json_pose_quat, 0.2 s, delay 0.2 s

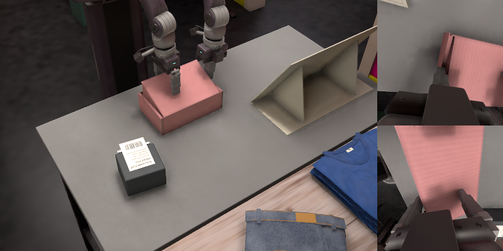R 498 -42 110, 2 1 -100, 99 11 3, 91. L 503 114 89, 1 -11 -99, 11 -99 11, 0. Base. Camera 1527 -491 1029, -63 32 -71, 47 88 -1
{"right": {"position": [0.498, -0.042, 0.110], "rotation": [0.007, 0.666, 0.746, 0.011], "gripper": 0.091}, "left": {"position": [0.503, 0.114, 0.089], "rotation": [0.055, 0.997, 0.054, 0.001], "gripper": 0.000}, "base": [0.000, 0.000, 0.000]}

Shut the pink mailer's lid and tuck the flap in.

{"right": {"position": [0.482, -0.044, 0.094], "rotation": [0.000, 0.666, 0.746, 0.003], "gripper": 0.090}, "left": {"position": [0.502, 0.114, 0.083], "rotation": [0.053, 0.997, 0.055, 0.000], "gripper": 0.003}}
